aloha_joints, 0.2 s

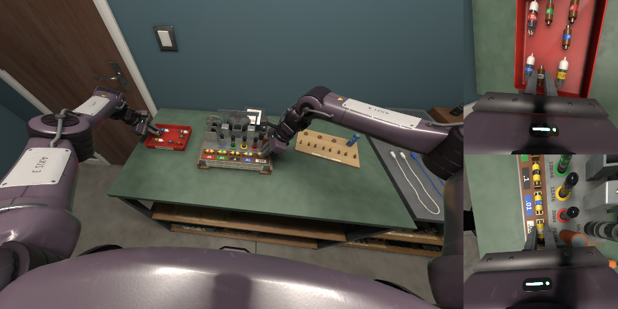R joints 90 36 -99 87 -62 15 52, 538 -77 89, 0 40 -92, 100 1 0, 13. L joints 81 38 -113 22 -50 46 -2, 664 459 34, 32 -35 -88, -94 0 -34, 13. Torso joints 724. Base. Camera 131 10 607, 60 6 -80, 11 -99 0
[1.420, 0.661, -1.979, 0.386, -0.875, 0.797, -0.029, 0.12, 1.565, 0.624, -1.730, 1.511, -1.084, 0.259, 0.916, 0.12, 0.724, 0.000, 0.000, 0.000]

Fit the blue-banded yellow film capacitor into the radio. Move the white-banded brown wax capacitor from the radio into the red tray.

[1.398, 0.627, -2.016, 0.334, -0.836, 0.842, 0.000, 0.26, 1.573, 0.613, -1.747, 1.502, -1.105, 0.238, 0.911, 0.00, 0.724, 0.000, 0.000, 0.001]
